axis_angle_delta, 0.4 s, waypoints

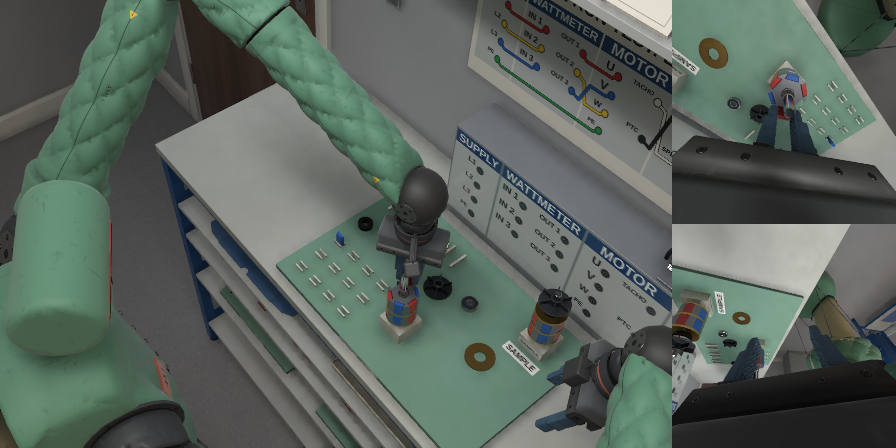R 618 -424 211, -27 37 -89, -81 -59 0, 68. L 599 -98 152, -1 1 -100, -62 79 1, 18. Camera 94 -678 1246, 33 53 -78, 85 -53 0

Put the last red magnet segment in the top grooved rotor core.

right position: 0.0 0.0 0.0
left position: 0.1 0.0 -1.1; gripper: 1.6
